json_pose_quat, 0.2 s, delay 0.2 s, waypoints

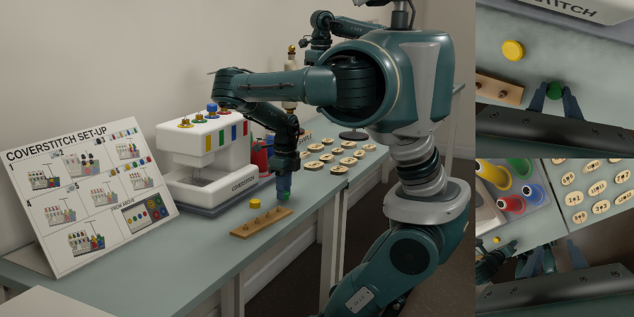R 361 -323 299, 1 0 -100, -18 -98 0, 46. L 344 -57 26, 0 1 -100, 0 -100 -1, 31. Base. Camera -335 1295 599, 50 -81 -30, -85 -53 0
{"right": {"position": [0.361, -0.323, 0.299], "rotation": [0.001, -0.996, 0.089, -0.005], "gripper": 0.046}, "left": {"position": [0.344, -0.057, 0.026], "rotation": [0.005, -1.000, 0.000, 0.002], "gripper": 0.031}, "base": [0.000, 0.000, 0.000]}

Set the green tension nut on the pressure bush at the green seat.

{"right": {"rotation": [-0.002, -0.996, 0.093, -0.006]}, "left": {"position": [0.352, -0.052, 0.106], "rotation": [0.005, -1.000, 0.000, 0.003], "gripper": 0.001}, "base": [0.000, -0.001, 0.000]}
